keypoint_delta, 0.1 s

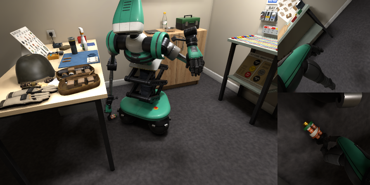R -426 1092 1467, -65 63 44, 33 75 -58, 0, tips 33 78 95, 28 109 122, 6 40 64, -10 37 58, -22 38 55. L 287 386 889, 1 100 0, -5 0 100, 96, tips 15 12 123, 21 -106 124, 4 -106 125, -12 -107 122, -28 -104 102. Base. Camera 1207, -3 51 86, 100 5 0

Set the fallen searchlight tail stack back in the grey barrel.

R500503500t500500500i500502499m500500500r500500500l500500500
